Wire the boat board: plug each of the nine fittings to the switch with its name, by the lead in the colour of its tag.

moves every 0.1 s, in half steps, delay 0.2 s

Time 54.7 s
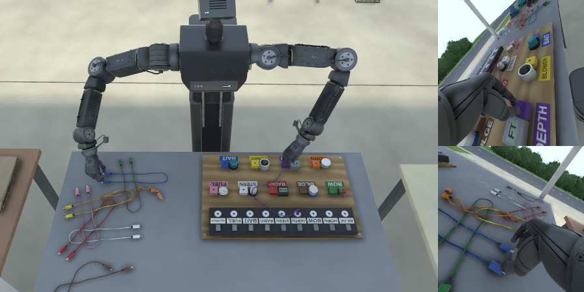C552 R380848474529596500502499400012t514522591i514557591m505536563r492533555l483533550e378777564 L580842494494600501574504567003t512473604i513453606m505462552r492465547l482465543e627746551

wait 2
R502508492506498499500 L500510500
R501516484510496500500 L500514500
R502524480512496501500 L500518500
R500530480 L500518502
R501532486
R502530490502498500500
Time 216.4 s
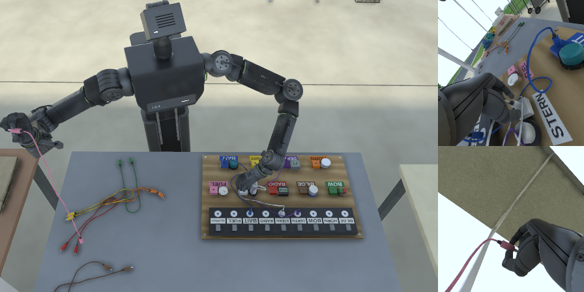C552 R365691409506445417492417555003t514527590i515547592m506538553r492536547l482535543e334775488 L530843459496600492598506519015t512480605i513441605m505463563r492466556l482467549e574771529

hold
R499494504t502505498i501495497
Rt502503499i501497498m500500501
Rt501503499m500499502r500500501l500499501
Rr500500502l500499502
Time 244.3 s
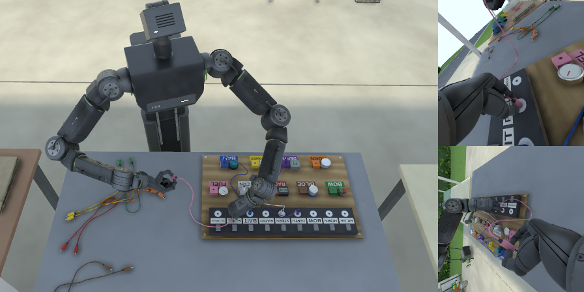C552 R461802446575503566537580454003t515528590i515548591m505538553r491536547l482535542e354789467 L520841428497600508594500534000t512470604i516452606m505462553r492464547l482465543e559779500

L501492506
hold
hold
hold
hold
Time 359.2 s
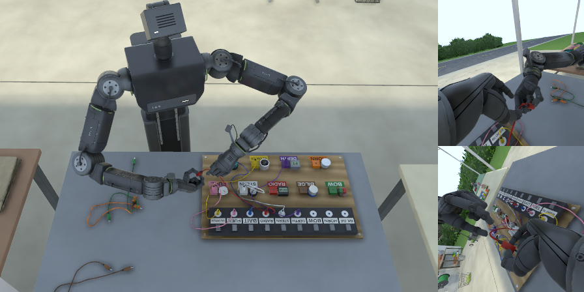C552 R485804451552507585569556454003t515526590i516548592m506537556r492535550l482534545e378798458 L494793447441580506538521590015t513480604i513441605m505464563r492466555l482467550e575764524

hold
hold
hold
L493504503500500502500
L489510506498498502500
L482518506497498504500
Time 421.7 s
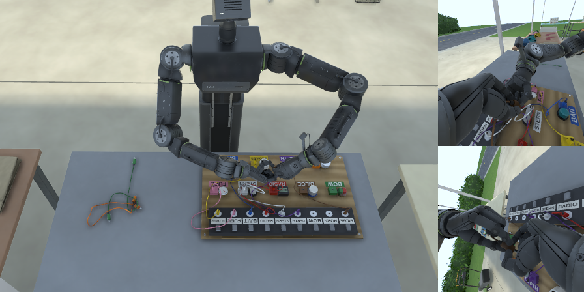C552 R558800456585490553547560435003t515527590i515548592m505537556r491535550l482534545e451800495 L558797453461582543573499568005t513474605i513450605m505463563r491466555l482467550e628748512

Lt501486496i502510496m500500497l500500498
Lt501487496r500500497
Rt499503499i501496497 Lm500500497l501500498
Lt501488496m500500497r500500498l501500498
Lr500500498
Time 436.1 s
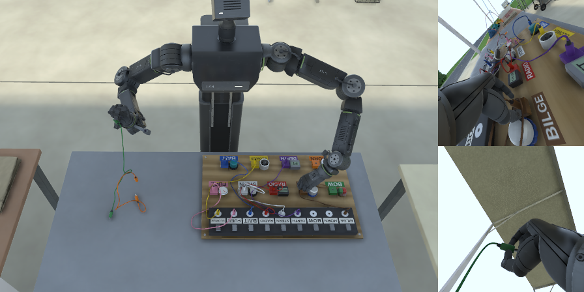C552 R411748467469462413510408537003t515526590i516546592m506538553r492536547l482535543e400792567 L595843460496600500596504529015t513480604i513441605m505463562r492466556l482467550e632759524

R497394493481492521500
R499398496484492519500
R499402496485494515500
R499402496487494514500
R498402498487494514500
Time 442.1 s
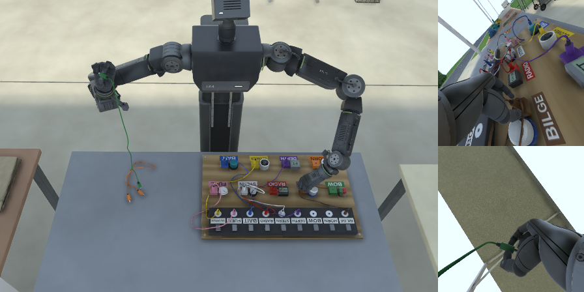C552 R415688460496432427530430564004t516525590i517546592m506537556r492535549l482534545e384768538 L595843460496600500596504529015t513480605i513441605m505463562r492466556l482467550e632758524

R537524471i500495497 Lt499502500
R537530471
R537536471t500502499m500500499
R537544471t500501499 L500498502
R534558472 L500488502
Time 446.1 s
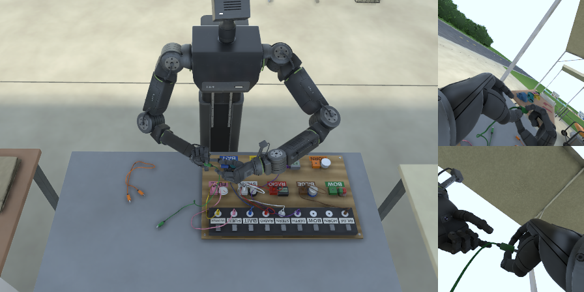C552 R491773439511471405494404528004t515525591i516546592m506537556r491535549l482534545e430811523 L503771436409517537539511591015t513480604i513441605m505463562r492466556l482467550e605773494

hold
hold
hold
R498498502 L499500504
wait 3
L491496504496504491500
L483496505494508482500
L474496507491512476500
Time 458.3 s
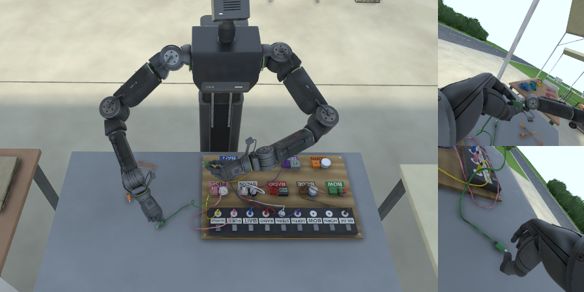C552 R441845424500600500567499426013t514521590i514558592m505536563r492534555l482533550e399778508 L494774439416533542548509587002t513472604i513452606m505463553r492464547l482465543e601765487

hold
hold
hold
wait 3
R504498503
hold
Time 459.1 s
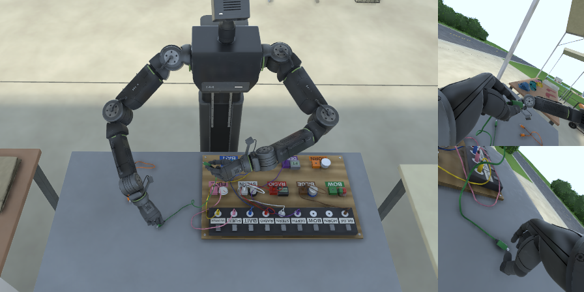C552 R441847423503600503568500427013t514521590i514558592m505536563r492534555l482533550e403780505 L494774439416533542548509587002t513472604i513452606m505463553r492464547l482465543e601765487

R504498503
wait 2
R509506496
R515516489
R517528485 Lt499488496
R515536487
R512536490
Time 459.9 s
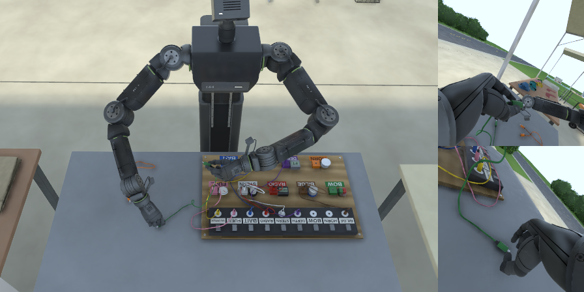C552 R442849422503600503568500427013t514521590i514558592m505536563r492534555l482533550e404781505 L494774439416533542548509587002t513472604i513452606m505463553r492464547l482465543e601765487

R507534495
R504526499 Lt502488496
R502520500
R502514500
hold
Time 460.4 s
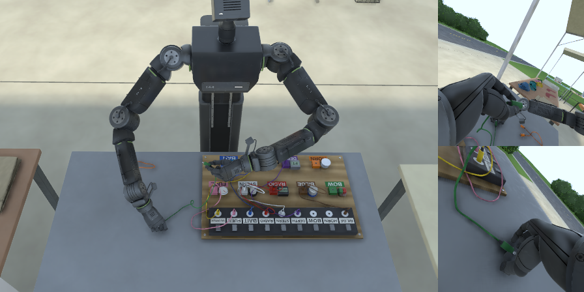C552 R444856420503600503568500427013t514521590i514558592m505536563r492534555l482533550e409785502 L494774439416533542548509587002t511472604i513452606m505463553r492464547l482465543e601765487

R502504500
R502502502
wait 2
Rt500505500i500496500
hold
Lt503487496
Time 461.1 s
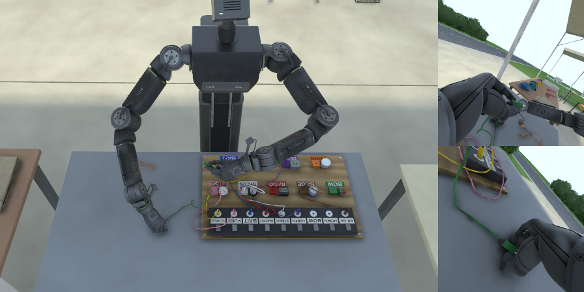C552 R444857420503600503568500427013t514522590i514557591m505536563r492534555l482533550e410786502 L494774439416533542548509587002t511472604i513452606m505463553r492464547l482465543e601765487

Ri500496501
Ri500496501
Ri500496501
Rt500502500i500496500
Rt501503500i501495500
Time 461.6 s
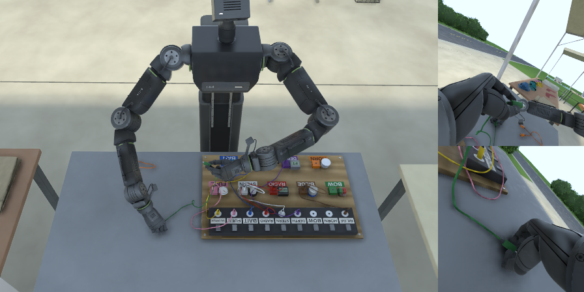C552 R444857420503600503568500427005t514527590i515551591m505536563r492534555l482533550e410786502 L494774439416533542548509587002t512472604i513452606m505463553r492464547l482465543e601765487

Rt501499500i500500501
Rt501501499i501498499m500500499l500500499
Rt501504498i501496498m500500497r500500498l500500498
Rt501506497i501495497
R502494502m500500497r500500497l501500498 L510498502498500498500
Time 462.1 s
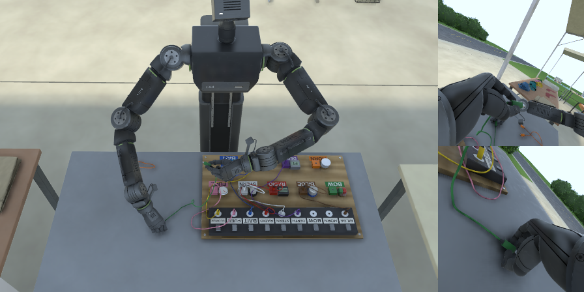C552 R444857420503600503568500427004t515527590i516549591m505536562r492534555l482533550e410786502 L494774439416533542548509587002t512472604i513452606m505463553r492464547l482465543e601765487

R501482504t500506498i500494498m500500497l501500498 L525500499495502495500
R507460506r500500498 L556504495487508485500
R517430508m500500497r500500498l500500498 L592512491475516472500e537478518
R534404511505500497500t501506498i501494497r500500498l500500498e470456498 L625522487465524462500e547470520
R560384517516500491500 L646528488460526455500
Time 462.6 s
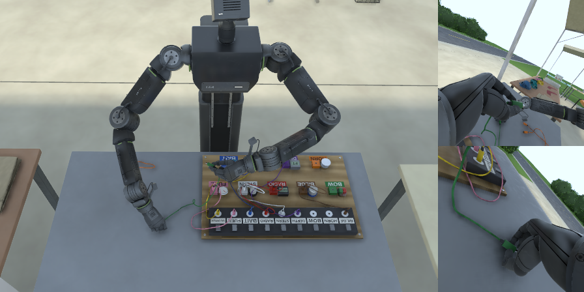C552 R445854420503600503568500427002t514528590i515548591m505536557r492533552l483533547e409785502 L499775439418538543550510586002t512472604i513452606m505463553r492464547l482465543e602765488

R583376522530500486500m500500498r500500498l500500498 L654536487458528454500
R603378526545502479500 L658540488457528454500
R616388531554502475500 L658546488456528456500
R628398533559504472500m500501498r500501499l500501499 L657550490458526458500e542482535
R635408537560504470500 L657554490457526460500
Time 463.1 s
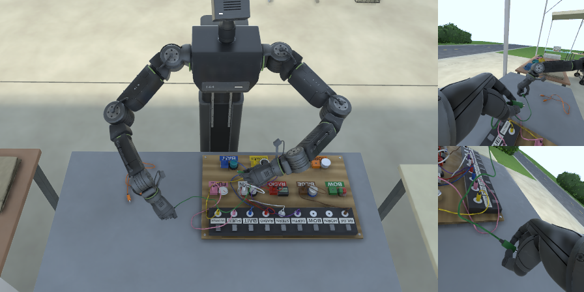C552 R458832424511598519568506427002t515528590i515548591m505536555r492533549l482533544e405777500 L527782436441571540567515573002t512472604i513452606m505463553r492464547l482465543e612759494

R641416538560506470500 L655558492457526462500
R645424541558508469500e568500449 L653562491458528465500
R649432541555510471500r499501499l500501499e569504455 L651566493458528465500
R650440544552512474500e569506461 L648572494460528467500
R650444544548514477500e571512466 L646578494460528469500
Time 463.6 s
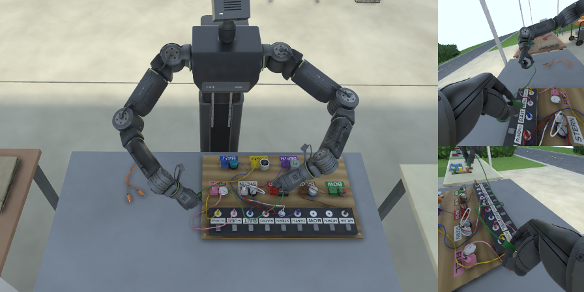C552 R486815432530579553568522430002t515528590i515548591m505537553r492534548l482534544e416775489 L559794433468592524582514555002t512472604i513452606m505463553r492464547l482465543e620757502

R652448546545518481500e570512470 L640586495461528469500
R653452549542520484500r500501499 L634594495461528471500
R649456550539520490500 L621602497465528472500
R643460548536520493500 L602608499468526475500
R624466542529518498500 L577604502474522478500
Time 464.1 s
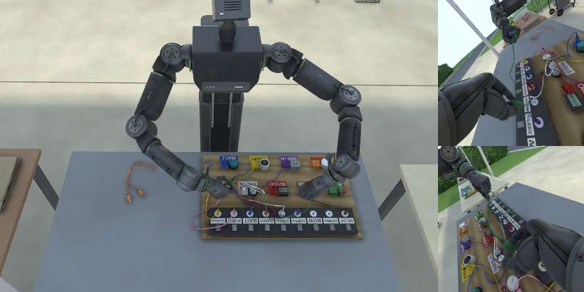C552 R516804442546554571564535432002t515528590i515548591m505537553r491535547l482535543e429776483 L587811431490599502593509536002t513472604i513452606m505463553r492464547l482465543e624760508

R597474537522514501500 L549588502482516486500e487528495
R566480528514510503500 L526566503489510492500
R537488518508506502500 L512540502495506495500
R518492510 L504522503
hold
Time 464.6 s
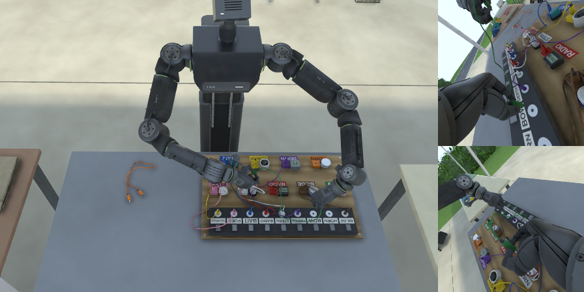C552 R538798449553541574557547433002t515528590i515548591m505537553r491536547l482535543e441777479 L601829431500599489597503523002t513472604i513452606m505463553r492464547l482465543e623766509

hold
hold
hold
Lt503487496i502512496
hold
R495498503
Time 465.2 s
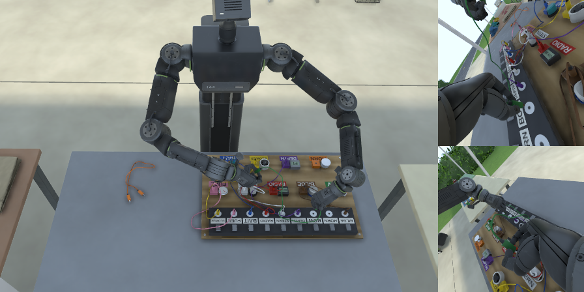C552 R540798450554541574557548433002t515528590i515548591m505537553r491536547l482535543e442777479 L601832431501599488597502522002t513472604i513452606m505463553r492464547l482465543e623767509

R493500503 L496496501
hold
hold
R495498503
R497498504
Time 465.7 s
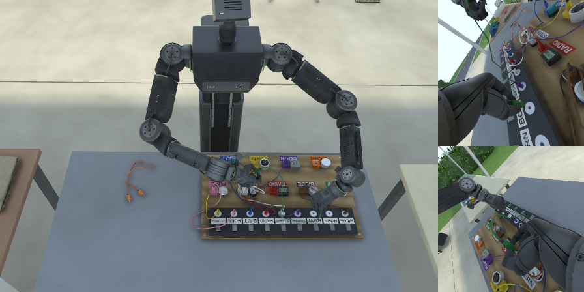C552 R539798450554541574556548433002t515528590i515548591m505537553r491536547l482535543e442777479 L601831431501599488597502522002t514472604i514452606m505463553r492464547l482465543e622767509

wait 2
L499506506484498501500
L498516508469498502500
L498524510463498500500
L498528510467498501500t500488496i502513495
L499526506
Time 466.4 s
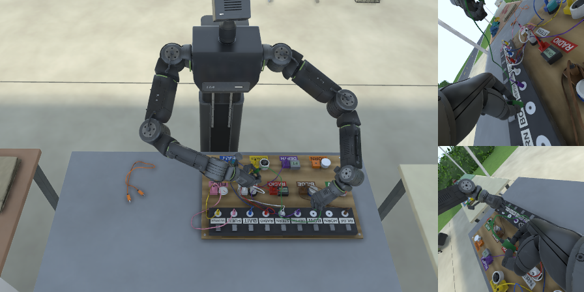C552 R539798450554541574557548433002t515528590i515548591m505537553r491536547l482535543e442777479 L601832430501598482597503523002t514472604i513452606m505463553r492464547l482465543e624767512

L499524504
L498518502
L498514502498500500500
L496510501
L493506503
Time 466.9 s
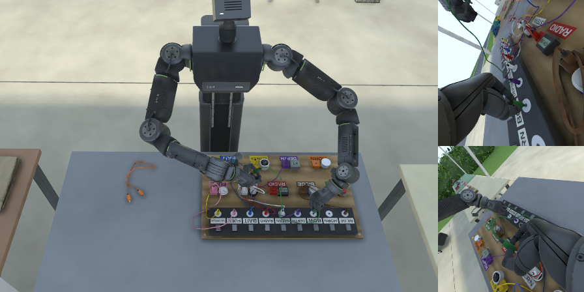C552 R539798450554541574557548433002t515528590i515548591m505537553r491536547l482535543e442777479 L601838431501595469597507523002t514472604i513452606m505463553r492464547l482465543e626770516

L499504504
L503502505
L504502503
L500504502
hold
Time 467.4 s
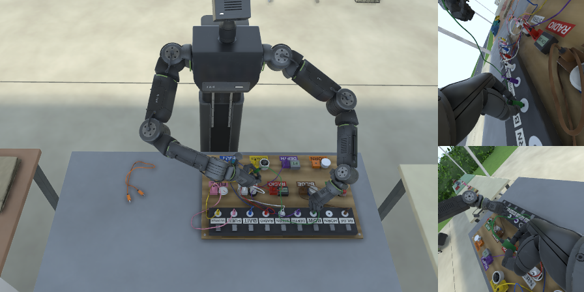C552 R539798450554541574557548433002t515528590i515548591m505537553r491536547l482535543e442777479 L601839431501595468597507523002t513472604i513452606m505463553r492464547l482465543e625771516

hold
hold
hold
L498504502t500483494i503517493
Rt499506498i501493496 L498508502t501482493i504518492
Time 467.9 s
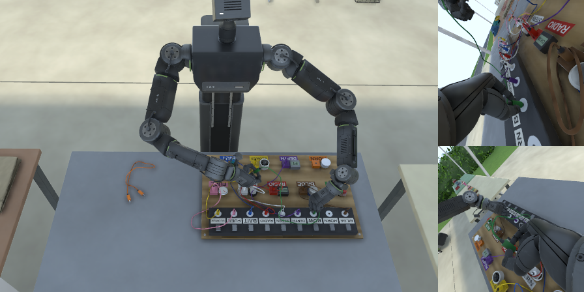C552 R539798450554541574557548433002t515528590i515548591m505537553r491536547l482535543e442777479 L601840431501595468597507523002t513472604i513452606m505463553r492464547l482465543e625772516

L498512502
L498514502i504519492
hold
hold
hold
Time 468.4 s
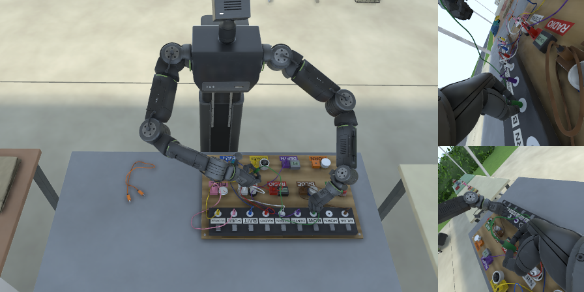C552 R539798450554541574557548433002t513528590i515548591m505537553r491536547l482535543e442777479 L601841431501595468597507523001t512471604i513452605m505463553r492464547l482465543e624772516

hold
hold
L497506504t502482493i504520491
L498510502
Rt502506498i501494497
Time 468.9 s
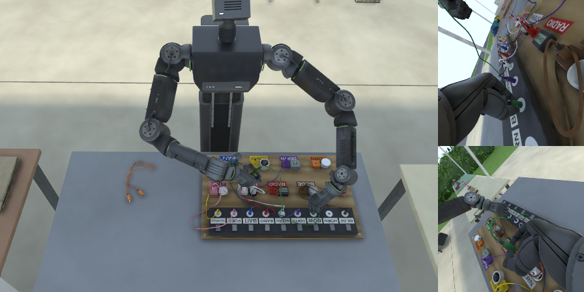C552 R539798450554541574557548433002t513528590i515548591m505537553r491536547l482535543e442777479 L601841431501595468597507523001t512471604i513452606m505463553r492464547l482465543e624773516

hold
hold
hold
hold
hold
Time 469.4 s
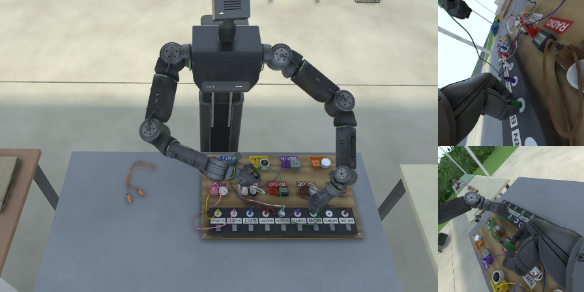C552 R539798450554541574557548433002t514528590i515548591m505537553r491536547l482535543e442777479 L601842431501595468597507523001t512471604i513452605m505463553r492464547l482465543e624773516

L500500502t503483494i504518492
L500494502t503485495i503517493
L500492502t503486495i503516494
Li503515494
Lt501487496
L497496504i502515494
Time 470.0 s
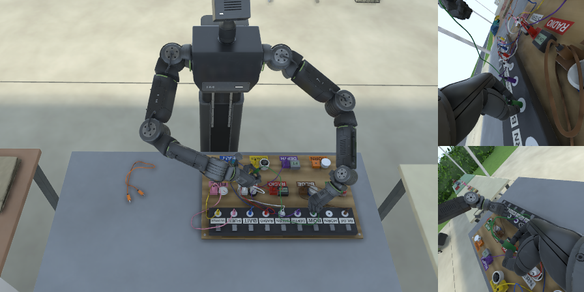C552 R539798450554541574557548433002t514528590i515548591m505537553r491536547l482535543e442777479 L601841431501595468597507523002t513471604i513452606m505463553r492464547l482465543e624772516

Lt501488496
Li502514495
Lt501490497i502510496
Lt500497499i500504499
Lt500501500i499500500
Lt500501500i499499500
Lt500502500i500498500
Lt500502500
Lt500505500i499493499m500500501r500501501l500500501
Lt500506500i499492499m500502503r500502503
Lm500501506r500501505l500502504
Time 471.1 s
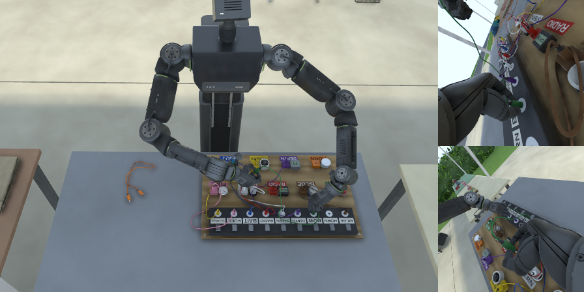C552 R539798450554541574557548433002t514528590i515548591m505537553r491536547l482535543e442777479 L601841431501595468597507523006t513475605i513449606m505463553r492464547l482465543e624772516

Lm500500504r500501504l500501503
L498496502i500499500m500500503l501501505
L497486504m500500502r500500502
L495470503m500500502r500500502l501501503
L491440506m500500502l500500501e518466510
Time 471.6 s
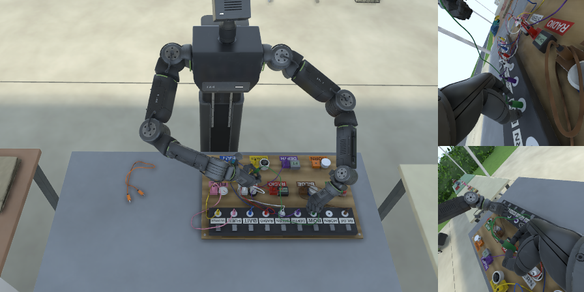C552 R539798450554541574557548433002t514528590i515548591m505537553r491536547l482535543e442777479 L601841431501595468597507523015t513480604i512441605m505464558r492466552l482467547e624772516

L480410510502498502500m500500502r500500502l500500501e526452514
L461380518508492510500m500500502l500500501
L442360525518484520500r500500502
L422354533526476530500m500499502
L404356537533470538500
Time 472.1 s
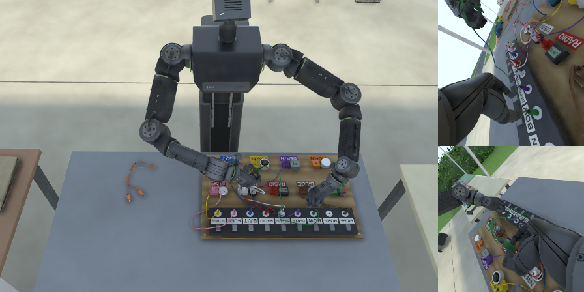C552 R539798450554541574557548433002t514528590i515548591m505537553r491536547l482535543e442777479 L597826432499595470596509525015t513480604i512441605m505464561r492466555l482467550e628765519

L391364542538466545500
L382372545540464551500
L372384547543460558500e508476510
Rt502507497 L365398549542458564500e506482509
L363418547541456566500e505488507
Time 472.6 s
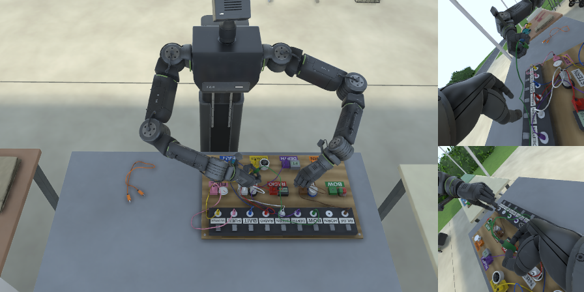C552 R539798450554541574557548433002t514528590i515548591m505537553r491536547l482535543e442777479 L578799440477597489584525549016t513480604i512441605m505464562r492466556l482467550e632757523

L370440544537458565500
L388466536531464556500
L413488525522472543500
L442502514513484527500
L465506509
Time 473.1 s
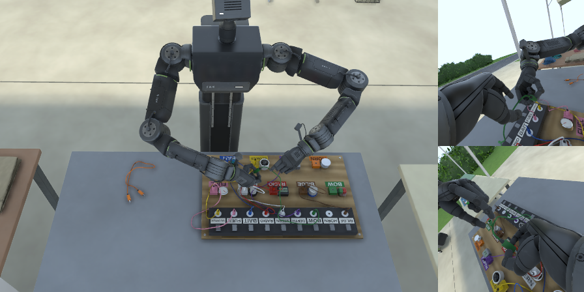C552 R539798450554541574557548433002t515528590i515548591m505537553r491536547l482535543e442777479 L552786448442582500553538576016t513480604i512441605m505464562r492466556l482467550e634754525

hold
L491502504
hold
hold
hold
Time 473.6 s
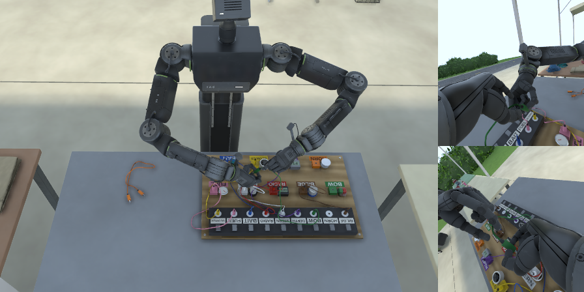C552 R539798450554541574557548433002t515528590i515548591m505537553r491536547l482535543e442777479 L546787449435576500546539580016t513480604i512441605m505464562r492466556l482467550e633756524

hold
hold
hold
L498500502
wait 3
L493504503500500498500
L487508503501500496500
L481514502501500494500
L477520503503502495500
L475522503
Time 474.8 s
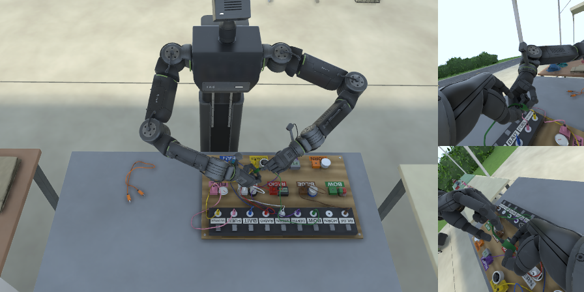C552 R539798450554541574557548433002t515528590i515548591m505537553r491536547l482535543e442777479 L546788448435576500546539580016t513480604i512441605m505464562r492466556l482467550e633756523

L477522503
L479520502
L483516503
L485512503
L489508504
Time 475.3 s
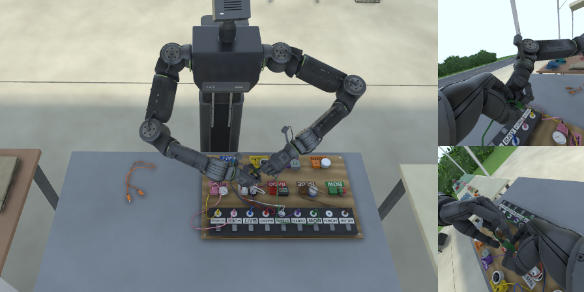C552 R539798450554541574557548433002t515528590i515548591m505537553r491536547l482535543e442777479 L542792448437578502548537580016t513480604i512441605m505464562r492466556l482467550e631757520

hold
L495502503
Lm500500501
hold
hold
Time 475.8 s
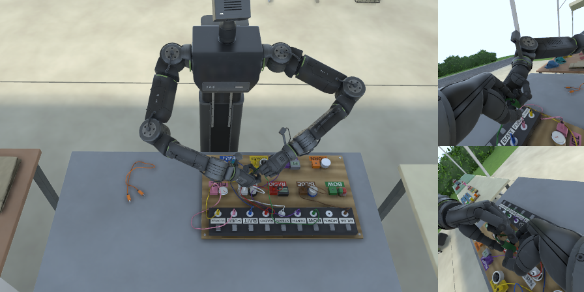C552 R539798450554541574557548433002t514528590i515548591m505537553r491536547l482535543e442777479 L540794449437578502548537580015t513480604i512441605m505464562r492466556l482467550e630758519

hold
L495498503t500495500i500504500
L493498505
Lt500495500i500504500
Lt500496500i500505500
L495498503t500496500
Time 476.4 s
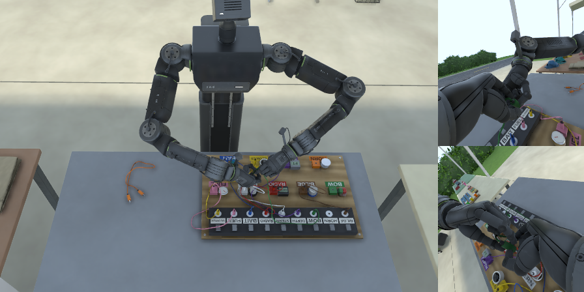C552 R539798450554541574557548433002t514528590i515548591m505537553r491536547l482535543e442777479 L540794449437578502547537580010t513476605i512444605m505464562r492466556l482467550e630758519

Lt500496500i501505500
Lt500496500i501505500
Lt500495500i501505500
Lt500498499i500502499
Lt501492498i501507498m500500499r500500499l500500499
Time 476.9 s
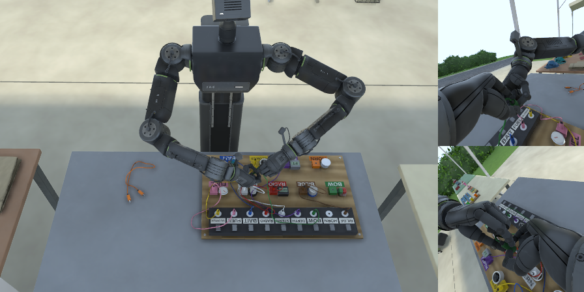C552 R539798450554541574557548433002t514528590i515548591m505537553r491536547l482535543e442777479 L540794449437578502548537580003t513472605i513449606m505464562r492466556l482467550e630758519

Lt501487496i502512496m500500497r500500497l500500498
Lt501485495i502514495l501500498
Lm500500497l501500498
Lm500500497r500500498l501500498
Lr500500498
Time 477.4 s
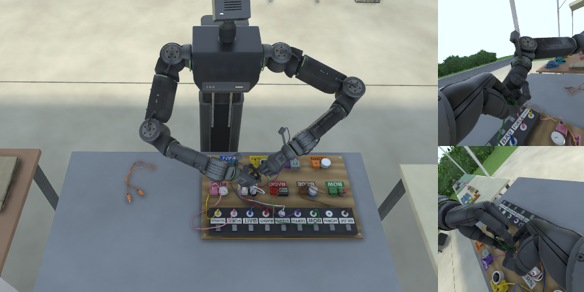C552 R539798450554541574557548433002t514528590i515548591m505537553r491536547l482535543e442777479 L540794449437578502548537580001t512471605i513451605m505463559r492466553l482467548e630758519

Lm500500497r500500498l500500498
hold
Lm500500498r500500498l500500498
Lm500500498r500500498
hold
